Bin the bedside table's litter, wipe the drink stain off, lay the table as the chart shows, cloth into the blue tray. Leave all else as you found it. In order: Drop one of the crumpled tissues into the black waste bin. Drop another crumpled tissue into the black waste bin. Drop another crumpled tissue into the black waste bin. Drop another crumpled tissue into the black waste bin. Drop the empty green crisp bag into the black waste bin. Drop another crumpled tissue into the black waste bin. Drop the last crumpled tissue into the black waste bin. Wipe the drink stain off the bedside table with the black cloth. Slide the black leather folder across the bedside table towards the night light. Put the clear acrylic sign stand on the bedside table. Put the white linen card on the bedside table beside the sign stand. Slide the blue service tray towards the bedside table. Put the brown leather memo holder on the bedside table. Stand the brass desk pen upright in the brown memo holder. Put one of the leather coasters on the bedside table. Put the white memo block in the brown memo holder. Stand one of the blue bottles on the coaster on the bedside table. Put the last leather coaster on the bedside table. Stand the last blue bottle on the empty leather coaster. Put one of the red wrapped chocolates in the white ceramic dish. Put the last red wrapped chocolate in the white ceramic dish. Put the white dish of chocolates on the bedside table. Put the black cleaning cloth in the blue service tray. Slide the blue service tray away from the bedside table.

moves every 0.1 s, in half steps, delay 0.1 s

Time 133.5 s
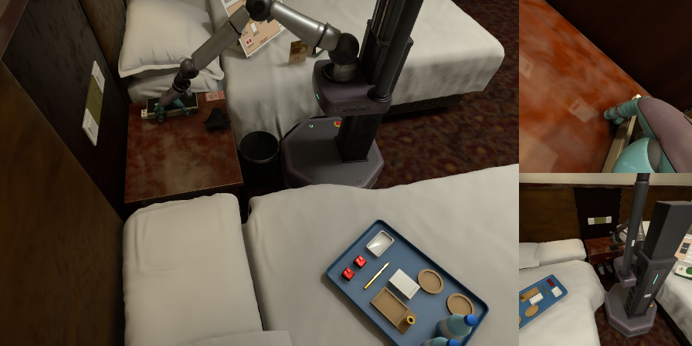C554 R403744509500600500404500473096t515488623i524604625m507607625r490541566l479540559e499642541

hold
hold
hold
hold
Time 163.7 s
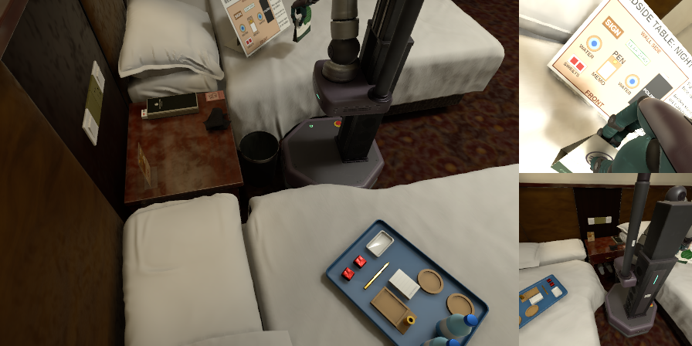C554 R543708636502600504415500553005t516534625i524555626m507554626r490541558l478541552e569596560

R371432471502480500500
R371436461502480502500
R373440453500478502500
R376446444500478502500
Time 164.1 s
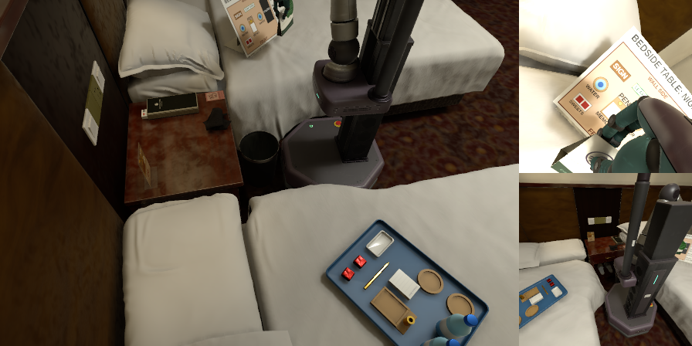C554 R524698632502600505410499544005t516534625i524555626m507554626r490541558l478541552e565594552

R378452434500478502500
R382458424500478502500
R386464415500478502500
R392470406500478502500
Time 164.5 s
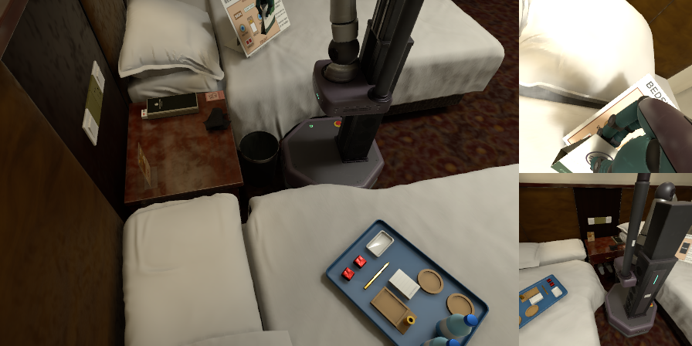C554 R501689620500600505405499531005t516534625i524555626m507554626r490541558l478541552e563592546

R397476399502478502500
R403482392502478502500
R408488387500478502500
R413492381500478502500
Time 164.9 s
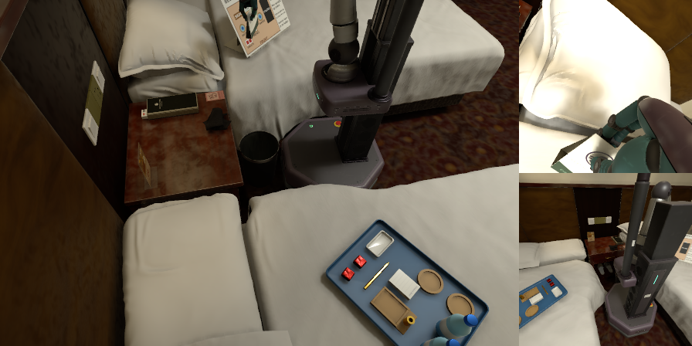C554 R484686604499600506402498519005t516534625i524555626m507554626r490541558l478541552e562592541

R417496378500478502500
R420498377500478502500
R422498375500478500500
R424498374500480500500
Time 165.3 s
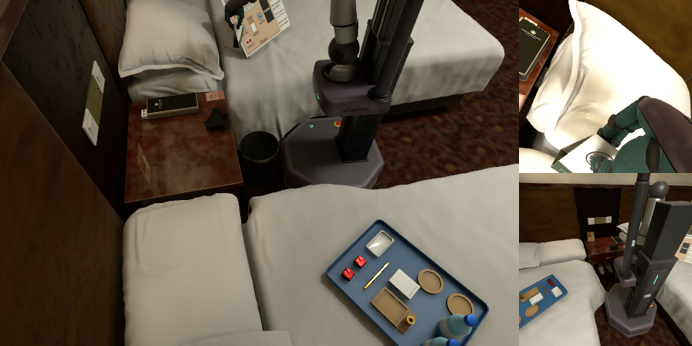C554 R470685583498600505400497506005t516534625i524555626m507554626r490541558l478541552e561591537

R426498374500480502500
R429498372500480502500
R429498372500482502500
R431500369500484502500
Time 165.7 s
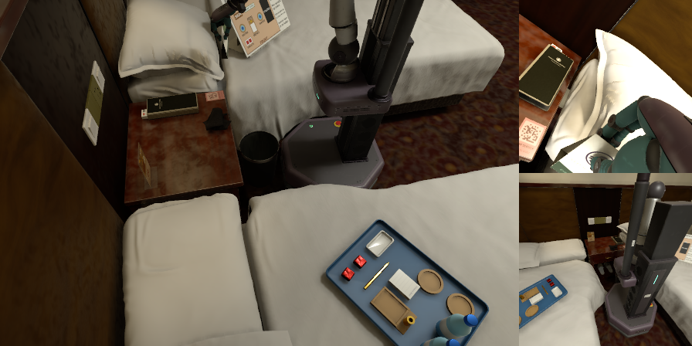C554 R457685562497600505400497495005t516534625i524555626m507554626r490541558l478541552e558592535

R434500367500484502500
R438500366500484502500
R442498367500486502500
R444500365500488502500
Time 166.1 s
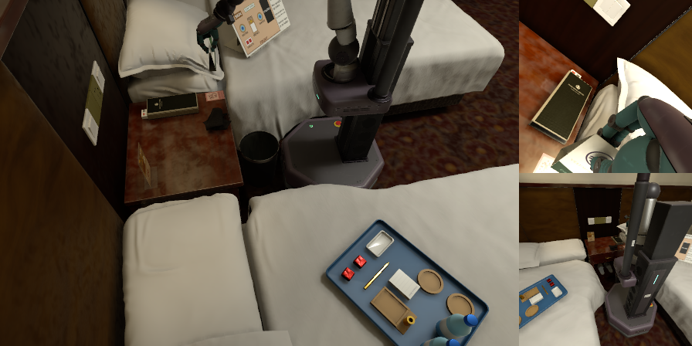C554 R446685540496600505401497485005t516534625i524555626m507554626r490541558l478541552e553593531

R442502367500490502500
R440510368500490502500
R433518371500492502500
R428526376
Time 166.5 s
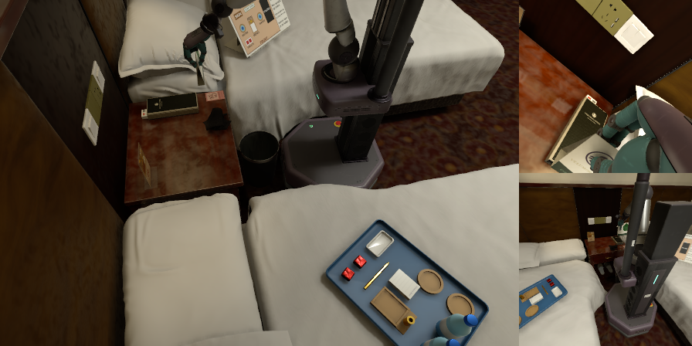C554 R436686518495600504402496479005t516534625i524555626m507554626r490541558l478541552e545595525

R423532379499496504500
R420538387
R417544390
R414550396
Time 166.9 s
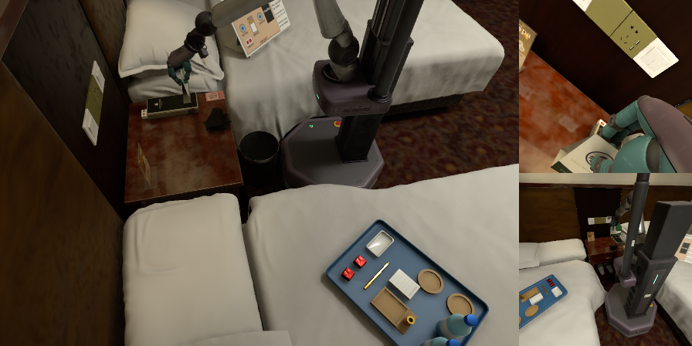C554 R423692498494600504403495477005t516534625i524555626m507554626r490541558l478541552e533602516

R411554400
R409558403500502502500
R406560407
R406562409499504504500
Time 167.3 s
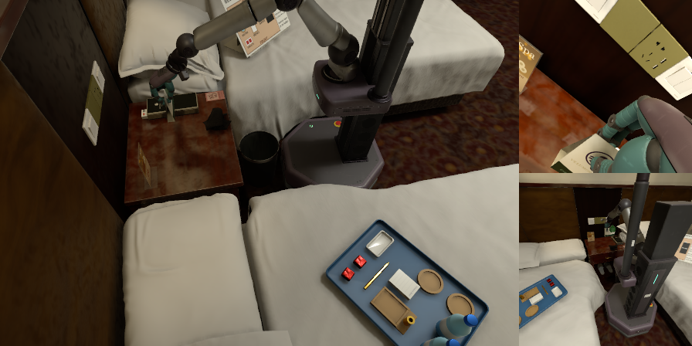C554 R408701481494600504403495478005t516534625i524555626m507554626r490541558l478541552e520615504

R405562411
R412562416
R423562424498502502500
R435562437
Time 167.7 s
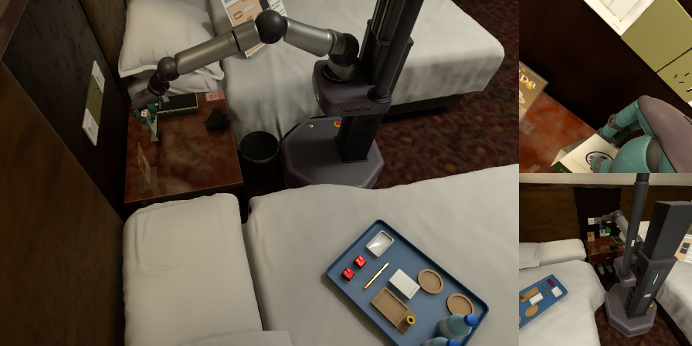C554 R392712466493600504402494479005t516534625i524555626m507554626r490541558l478541552e507636495

R457562459
R477558479500502502500
R493538493
R500518500
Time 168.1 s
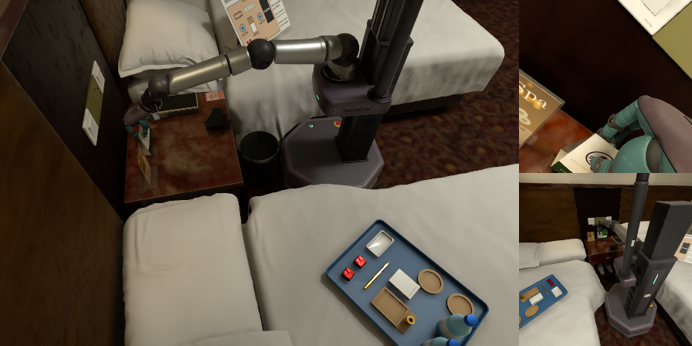C554 R385722460493600504402494480005t516534625i524555626m507554626r490541558l478541552e499658492

R502504500
hold
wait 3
R503496505
R505496505
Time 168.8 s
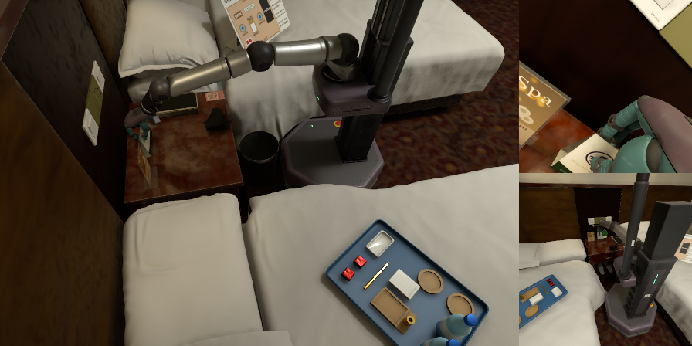C554 R385724459493600504402493480005t516534625i524555626m507554626r490541558l478541552e499660492

hold
hold
hold
hold
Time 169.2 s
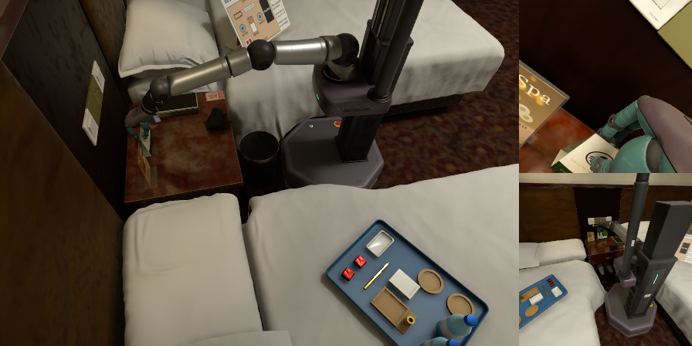C554 R385724460493600504402493480005t516534625i524555626m507554626r490541558l478541552e499659492

R502500502500498500500
R502500500500496498500
R504502501501496496500
R504502501501496494500
R504504503499496494500
R502506502
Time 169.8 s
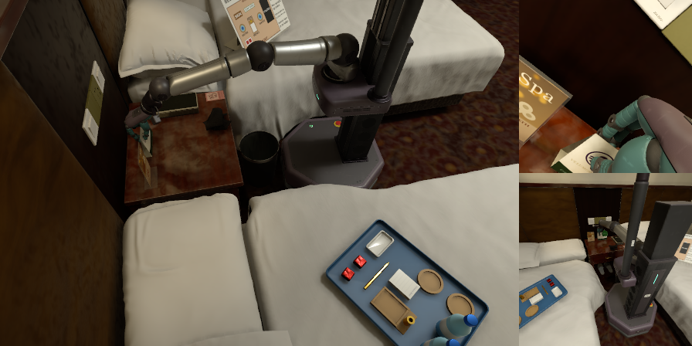C554 R386724459494600504402495478005t516534625i524555626m507554626r490541558l478541552e499661493

R502508502
R504506501
R504508501t499509497r500501500
R504508503
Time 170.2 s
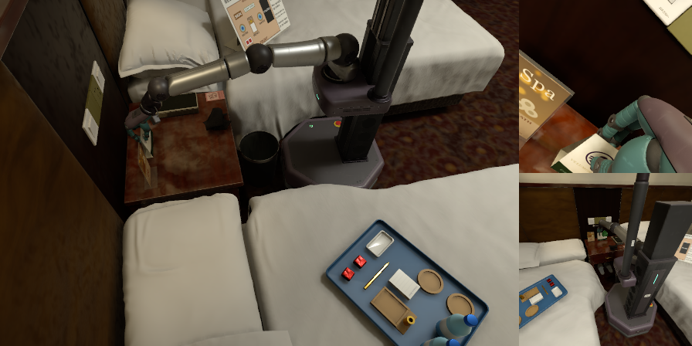C554 R385726459496600504403497477005t516534625i524555626m507554626r490541558l478541552e498664494

R502506502t500504499i499498499m500497499
Rt501500500i501500500m500499500r500499500
R502498502t500498500i500502500m500502500
Rt500496500i500504500m500505500
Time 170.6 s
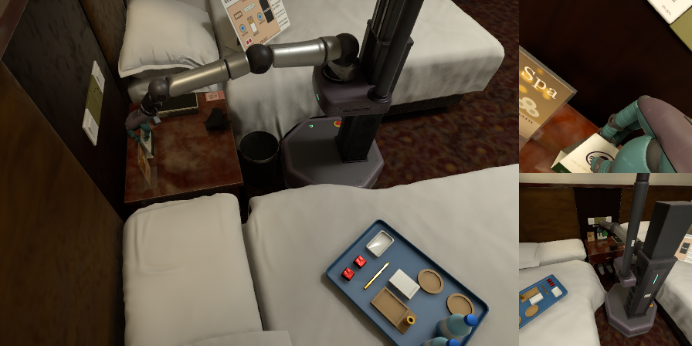C554 R385726459496600504403497477006t515534625i524555626m507554626r490542558l478541552e498664494

Rt500490500i500512500m500513500r500500502l500500502
Rt500492500i500511500m500512500r500498503
Rt500497500i500507500m500507500r500499506l501498505
Rt500501500m500501499l501499504
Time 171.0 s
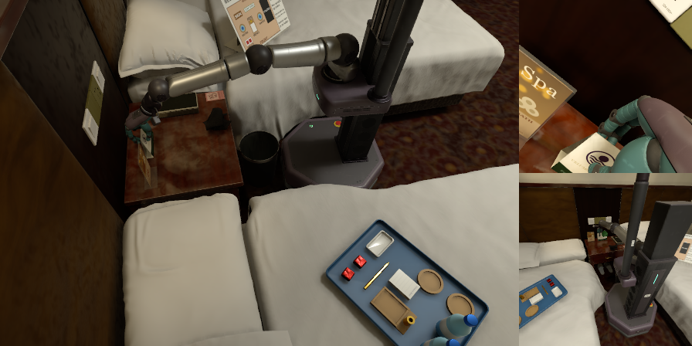C554 R385727459496600504403497477025t515526625i524565626m507565626r490540559l478541553e497664494

R504494501t500502500l500500503
R504472501r500500502l500500502
R506444499t500497500i500504500m500504500r500500502
R526426493500496500500t500488500i500513500m500513500
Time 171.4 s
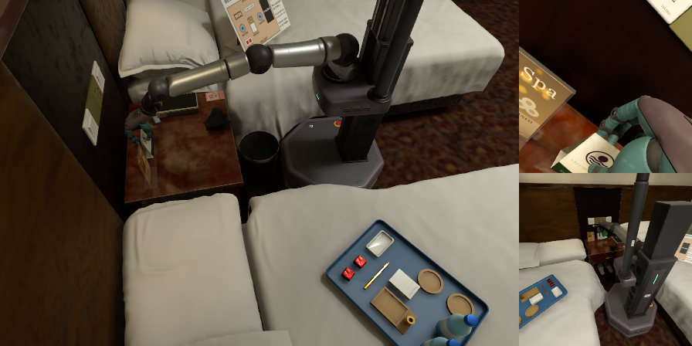C554 R386726459496600504403497477025t515527625i524567626m507566625r490540564l478540558e498664494

R552422484500494500500l500500501
R581432473500490498500
R607446463501488496500
R624458459501486494500
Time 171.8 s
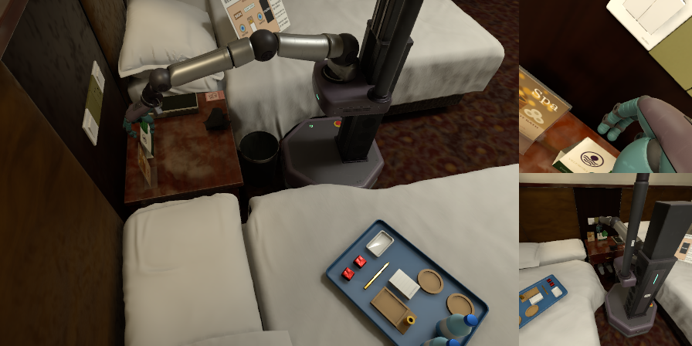C554 R392714457496600504403497475048t515516625i524579626m507579625r490540566l478539559e503647491

R635466455501484494500
R639468453501484494500
R639470453501484494500
R640468451501484494500
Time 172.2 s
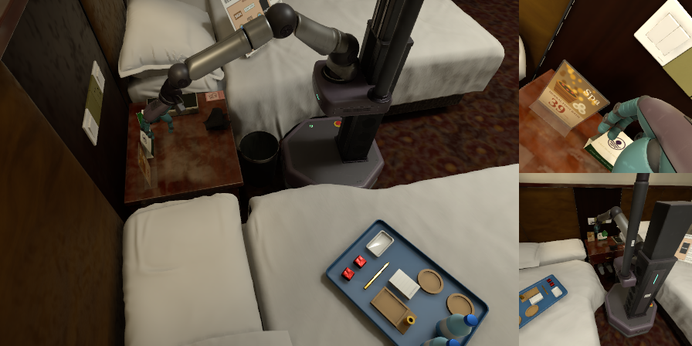C554 R413708449498600504406500466050t515515625i524580626m507579625r490540566l478540559e517626489

R638468451501482494500
R638468451501482494500
R636468451501480494500
R636468451503480494500
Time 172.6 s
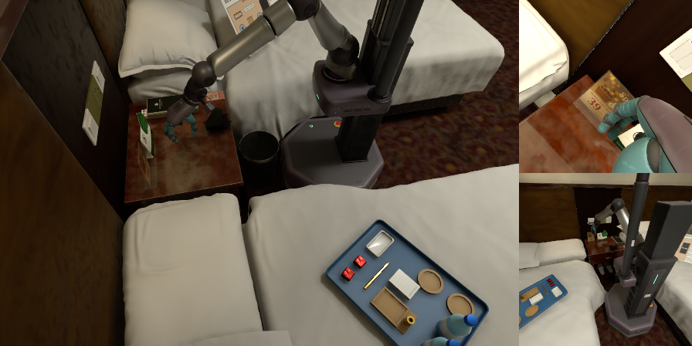C554 R435703441500600505410502457050t515515625i524580626m507579625r490540566l478540559e531612489

R636468451503480494500
R636468451503478494500
R636468451501478494500
R636468451501476494500
